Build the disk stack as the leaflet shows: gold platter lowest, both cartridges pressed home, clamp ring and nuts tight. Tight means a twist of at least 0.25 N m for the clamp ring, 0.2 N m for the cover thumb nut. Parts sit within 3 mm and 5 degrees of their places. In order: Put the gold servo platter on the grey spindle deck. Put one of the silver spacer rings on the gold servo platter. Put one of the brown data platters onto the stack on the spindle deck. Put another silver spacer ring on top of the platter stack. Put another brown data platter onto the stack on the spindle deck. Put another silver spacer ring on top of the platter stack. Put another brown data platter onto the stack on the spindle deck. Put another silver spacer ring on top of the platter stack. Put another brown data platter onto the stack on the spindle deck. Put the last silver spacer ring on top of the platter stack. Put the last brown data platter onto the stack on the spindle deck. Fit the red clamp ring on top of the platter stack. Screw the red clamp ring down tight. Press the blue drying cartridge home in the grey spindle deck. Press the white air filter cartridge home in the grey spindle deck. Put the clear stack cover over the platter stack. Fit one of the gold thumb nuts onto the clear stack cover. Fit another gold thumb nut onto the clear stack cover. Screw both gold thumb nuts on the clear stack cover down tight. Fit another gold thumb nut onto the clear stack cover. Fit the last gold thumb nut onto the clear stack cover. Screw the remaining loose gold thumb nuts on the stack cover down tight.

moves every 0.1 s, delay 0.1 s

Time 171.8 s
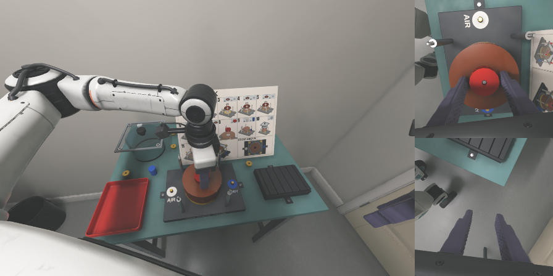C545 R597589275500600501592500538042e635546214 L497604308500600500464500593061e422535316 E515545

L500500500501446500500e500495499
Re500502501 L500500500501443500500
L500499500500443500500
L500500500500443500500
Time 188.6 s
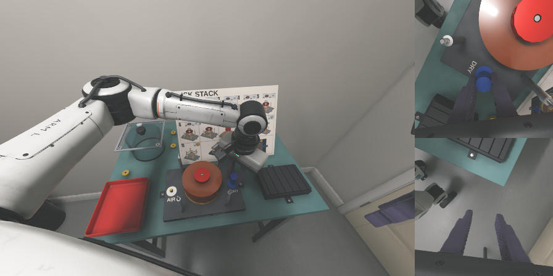C545 R597588275500600501592500538042e635546214 L524615312499600500426500568026e450540318 E515545

L500509500
L500510500
L500512499
L500514499
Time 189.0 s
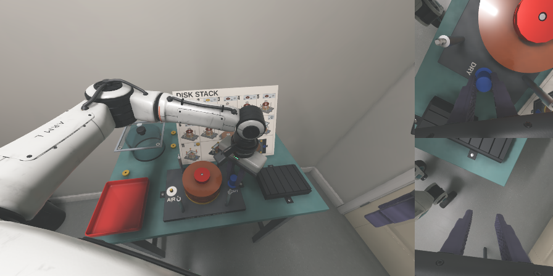C545 R597588275500600501592500538042e635546215 L525618312500600501426499568026e451542318 E515545

L500516499
hold
hold
L499509499
L500506499
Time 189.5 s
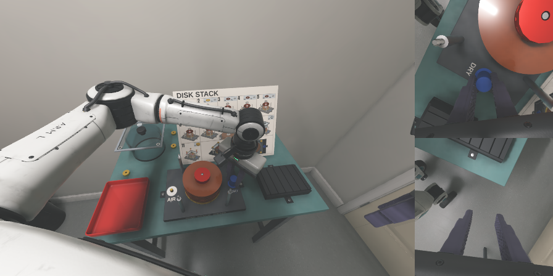C545 R597588275500600501592500538042e635546215 L525619313500600501426499568026e451543318 E515545

L500503499
R500500502500499500500 L500500499500500500512
R496502506500494500500
R490504511500486500500
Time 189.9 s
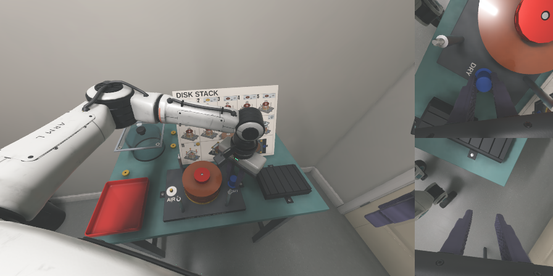C545 R597588275500600501592500540042e635546216 L524619312500600501426499568026e450543317 E515545

R481507521500474500500e496503529
R474511532500464500500e493499540
R469513538500457500500e489496547
R467514539500454500500e486499547 L500499501
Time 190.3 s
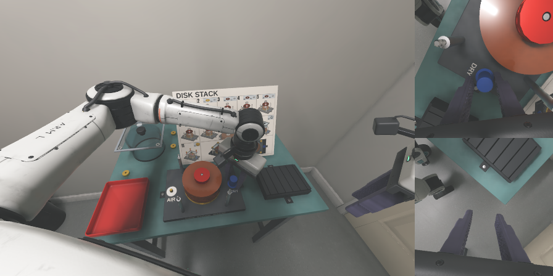C545 R588592286500600500566500575042e632547233 L524619312500600501426499568038e450543318 E515545

R467513540501453500500e483498545 L500492500
R467513540501453501500e478500545 L500484500
R467514540501453501500e475505542 L499470500e498481500
R467514540501453500500e472507540 L498458501499499500500e496475500
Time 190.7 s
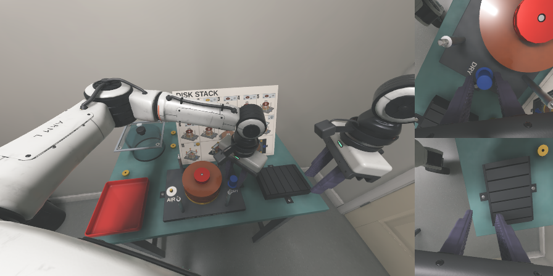C545 R575597301500600499510501599042e625546248 L524615312500600501426499568038e450541318 E515545

R466514540501453500500e470503538 L491454503499493500500
R466514540501453501500 L480458505499484500506
R466514541501453501500 L465470510498472501500
R467514540502454501500 L452483514496462501500
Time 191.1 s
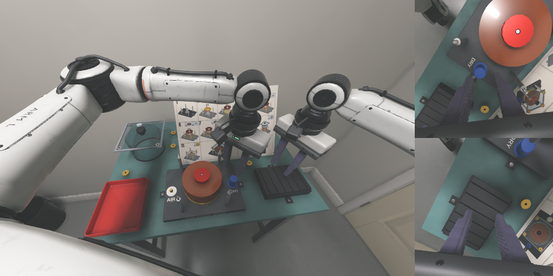C545 R559604320500600499436501576042e607548269 L518595314500600500416501554041e441530318 E515545

R470517537502458501500 L445491516496457501500e445495494
R474520532501464500500 L446493516497458501500
R483526520501476500500 L456495512497465501500
R492530510501488501500 L466497509497473501500
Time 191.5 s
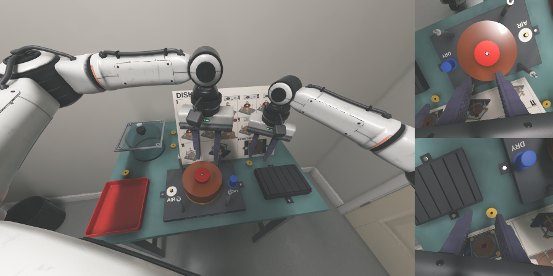C545 R547611335501600499404501528042e594550278 L496591320502600495400502495044e418529314 E515545

R498527504501496501500 L478499507498482501500
R499519501 L485500505499488501500
R500510500 L488500503500490501500
L488500503500491501500
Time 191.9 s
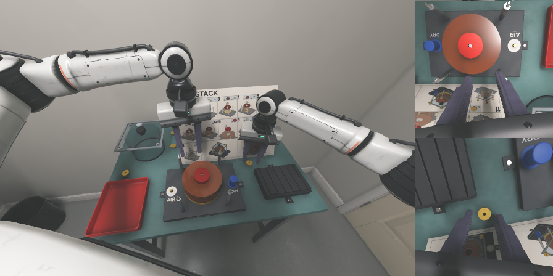C545 R546621337500600500402500521042e592555278 L486590323503600493405500469044e410529311 E515545

L487500504499490500500
L486500505499489500500
L488500504499490500500
L489500503499492500500
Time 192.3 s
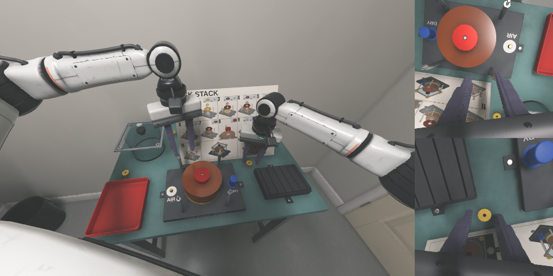C545 R546622337500600500402500522042e593555278 L480590325504600492411500455044e405530309 E515545

L490500503500492500500e489498494
L489500504500491500500e488496493
L487500507499488499500
L483501513499483499500
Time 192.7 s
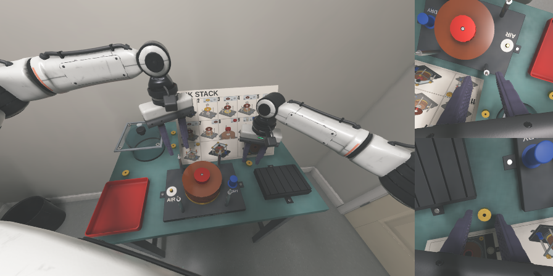C545 R546622337500600500402500522042e592555278 L476590327506600492418500443044e400530306 E515545

L475501524499473498500
L467501533499464498500
L462501539499459497500
L460501542499456497500
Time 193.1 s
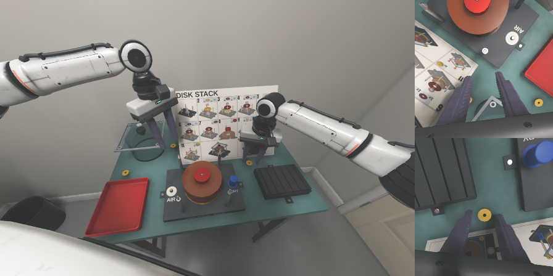C545 R546622337500600500402500522042e592555278 L466591336511599494444501417044e394531302 E515545

L459501544499455497500e486502488
L459501543500456498500e490500491
L462501540500459498500e493499493
L467501536501463498500
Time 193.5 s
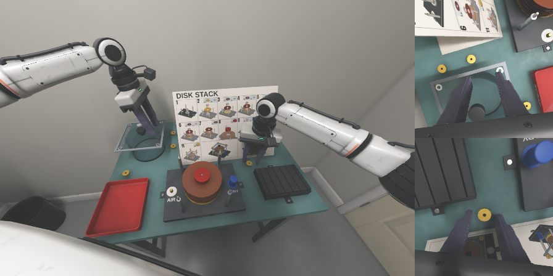C545 R546622337500600500402500522042e592555278 L446591357518598503516500401044e387533296 E515545

L475500527501472499500
L482500519501481499500
L482502519502480499500
L478504524502475499500
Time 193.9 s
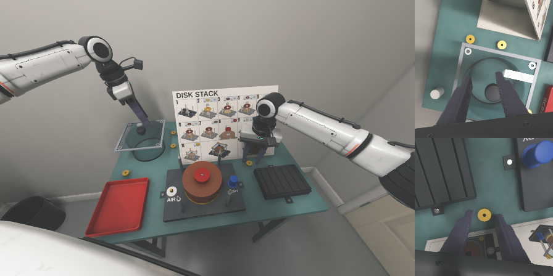C545 R546622337500600500402500522042e592555278 L435591368518598511553500415044e386533295 E515545

L474506528502472499500
L474508528502471499500
L479508522501476499500
L484508517501482500500
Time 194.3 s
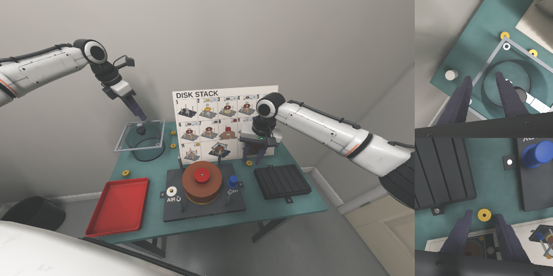C545 R546622337500600500402500522042e592555278 L424594379513597520583500444044e388534297 E515545

L482510519502480500500e505500505
L478513524502476500500e508499506
L478513523502477500500
L483513518502481500500
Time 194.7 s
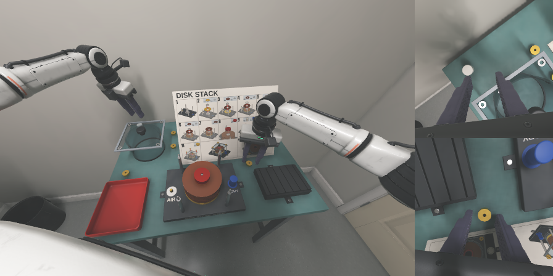C545 R546622337500600500402500522042e592555278 L417598387508597524595500470044e390534299 E515545

L487514513502486500500
L490518510501490500500
L494524507501493500500
L497529504501496500500
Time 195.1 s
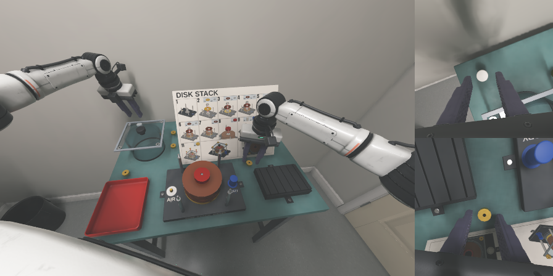C545 R546621337500600500402500522042e592555278 L411606394502596527600500493044e394538302 E515545

L499526501
L500518500
L500509500
hold
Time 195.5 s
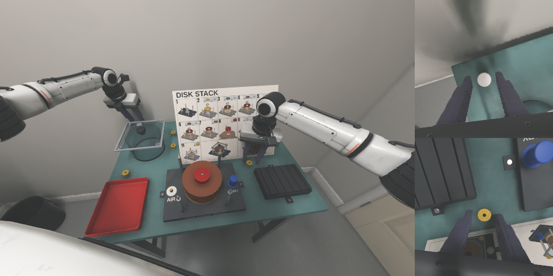C545 R546621337500600500402500522042e593555278 L410615394501596527600500496044e395541303 E515545

hold
hold
L500503500
L500508501
L500513501
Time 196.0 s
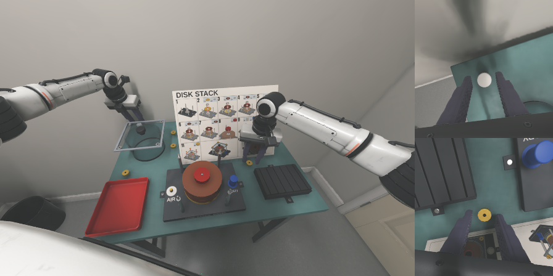C545 R546621337500600500402500522042e592555278 L410617394501596528600500496044e395542303 E515545

L500515501
L501513501
L501510500500500500460
L500505500500500500460
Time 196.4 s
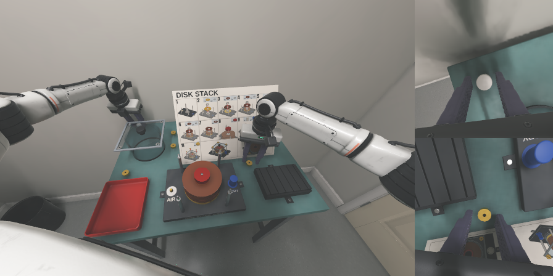C545 R546621337500600500402500522042e592555278 L410623395501596527600500496044e396544304 E515545

L500501500500500500460
L500500500500500500469
hold
hold
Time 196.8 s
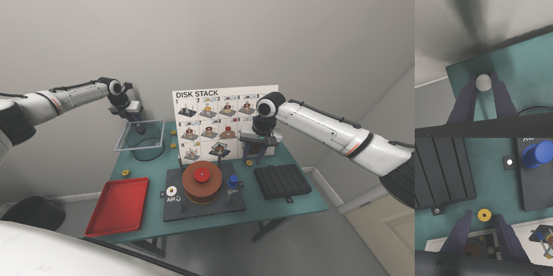C545 R546621337500600500402500522042e592555278 L410623395501596528600500496026e396544304 E515545

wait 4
L500499500
L500493500
L500484500
L500470500e496485497
L501458499500501500500e495480498
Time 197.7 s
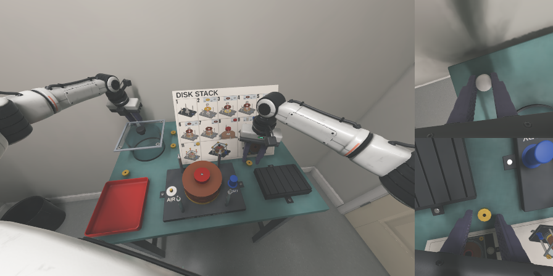C545 R546622337500600500402500522042e593555278 L410617395501596528600500496026e395541303 E515545

L504455495500503500500
L506460490499506500500
L507471489499507500500
L507483489500508500500
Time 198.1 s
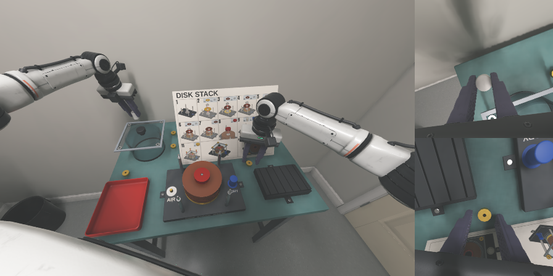C545 R546622337500600500402500522042e592555278 L412600392503596527599500488026e392535300 E515545

L511487484500511500500
L515485477500515500500
L517485474500517500500
L517487474499517500500
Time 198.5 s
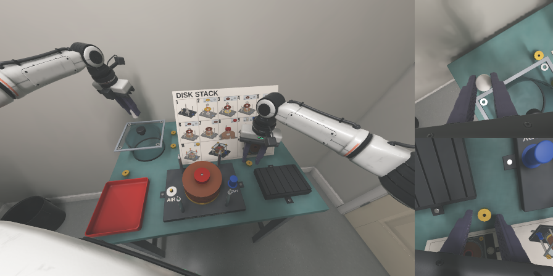C545 R546622337500600500402500522042e592555278 L417594384508596527596501471026e387534296 E515545

L515491478499515499500
L513493481499513499500
L514492478499515500500
L517492474500517500500
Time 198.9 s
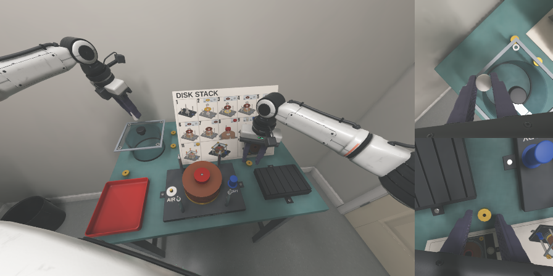C545 R546622337500600500402500522042e592555278 L425590373514596524585500447026e382534290 E515545

L514494478500514500500
L511497484499511500500e496497494
L513500482499513500500e496496494
L515500477500515500500
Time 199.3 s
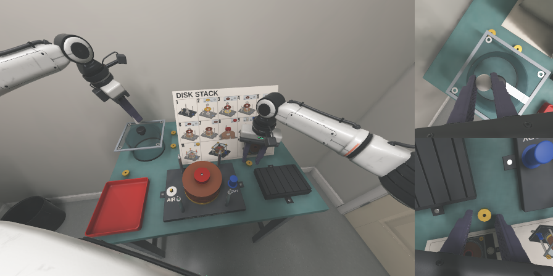C545 R546622337500600500402500522042e592555278 L430588365518596521575500433026e380533287 E515545

L514500478500514499500
L512500481499512499500
L514502479499514500500
L517503474500518500500
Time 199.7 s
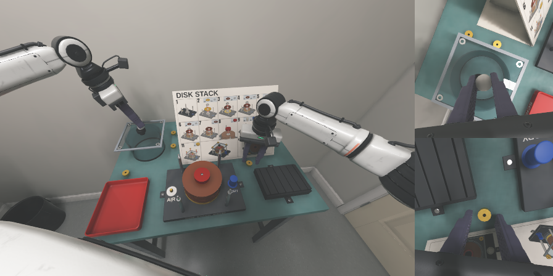C545 R546622337500600500402500522042e592555278 L437588354523596516556500417026e377533284 E515545

L520505470500520500500
L520508470499519500500
L515508476499515500500
L512507481499513500500
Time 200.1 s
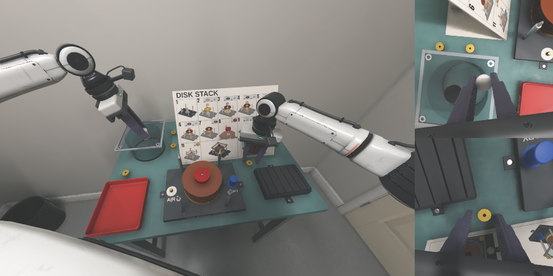C545 R546622337500600500402500522042e592555278 L445591342526596509532500405026e376534282 E515545

L516510476500516500500
L523514467500522499500
L528518458500528499500
L531521452499532500500
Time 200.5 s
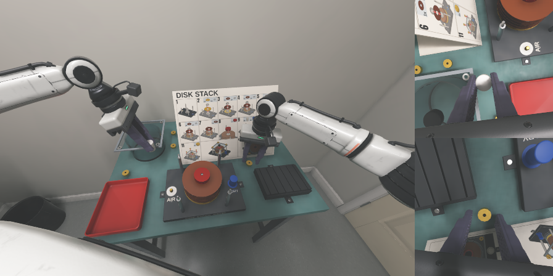C545 R546622337500600500402500522042e592555278 L454597329528596500500500400026e376536282 E515545

L533522450499533500500
L531522452499532500500e513501517
L525523461500526499500
L518523472500519499500
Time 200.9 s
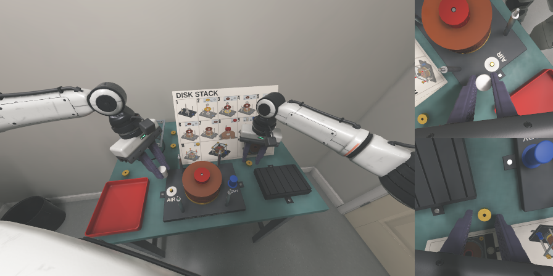C545 R546622337500600500402500522042e592555278 L467607309524596488455500411026e381537289 E515545

L510521484500511500500
L504516493500504500500
L501509498
L500503500
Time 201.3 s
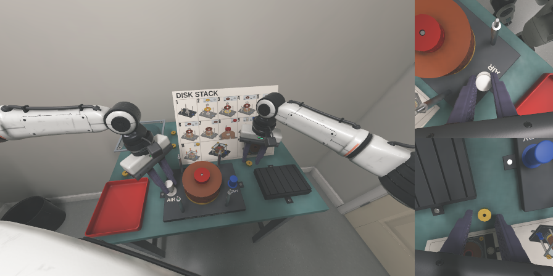C545 R546622337500600500402500522042e592555278 L470614304523596485446500416026e383540292 E515545

hold
hold
L500503500
L500506500
L501508501
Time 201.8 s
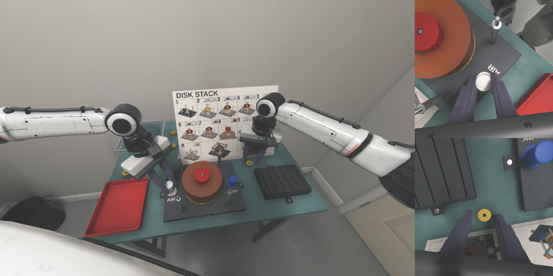C545 R546622337500600500402500522042e592555278 L470615304523596485447500415026e383540292 E515545

L501508501
L500510500
L500512500
L500514500
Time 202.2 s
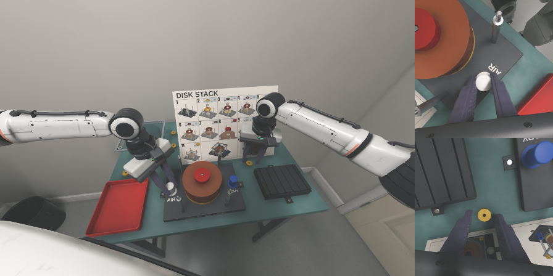C545 R546622337500600500402500522042e592555278 L470618305523596486446500416026e383541293 E515545

L500516500
L500515500
hold
hold
L500510500
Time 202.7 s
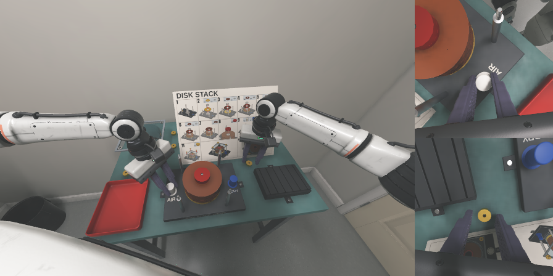C545 R546622337500600500402500522042e592555278 L470619305524596485446500416026e383542293 E515545

L500506500
L500503500
L500501500500500501512
L500500500
hold
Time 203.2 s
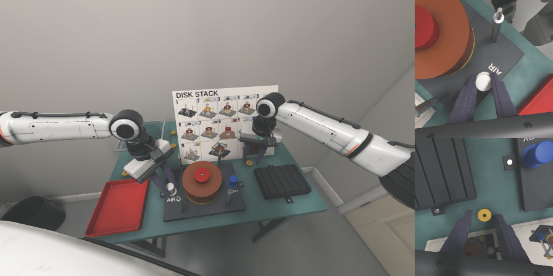C545 R546622337500600500402500522042e592555278 L470619304523596485446500416026e383542292 E515545

L501500500500500500500
hold
L500500500
hold
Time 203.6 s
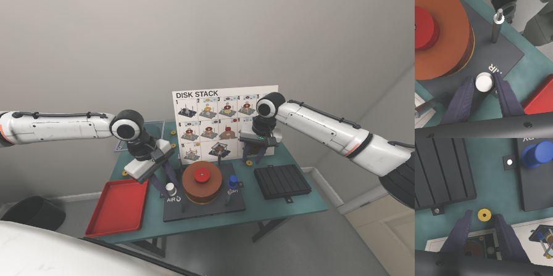C545 R546622337500600500402500522042e592555278 L470619304523596485446500416038e383542292 E515545

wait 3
L500499500
L499493501
L498486503
L492476511501498502500
Re500500500 L485469522502496503518e496486496
